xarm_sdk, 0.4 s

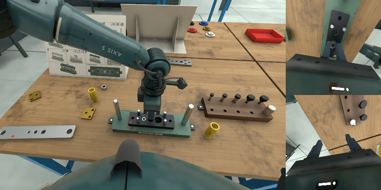R 270 -500 1042, 0 -1 -100, 95 -32 0, 76. L 376 -60 927, 0 0 -100, -98 17 0, 18. Base. Head -5 48. Camera 108 -7 1326, 67 -6 -74, -9 -100 0
right.set_servo_cartesian([270.1, -500.2, 1041.9, -179.9, 0.4, 71.1])
right.set_gripper_position(590)
left.set_servo_cartesian([376.0, -60.1, 927.3, 179.8, 0.1, -100.0])
left.set_gripper_position(142)
base.move(0.0, 0.0, 0.0)
head.move(-5.0, 47.9)

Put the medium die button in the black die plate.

right.set_servo_cartesian([269.9, -500.2, 1041.9, -179.9, 0.4, 71.1])
left.set_servo_cartesian([374.9, -59.2, 918.8, 180.0, 0.1, -100.1])
left.set_gripper_position(0)
base.move(-0.1, 0.2, 0.0)
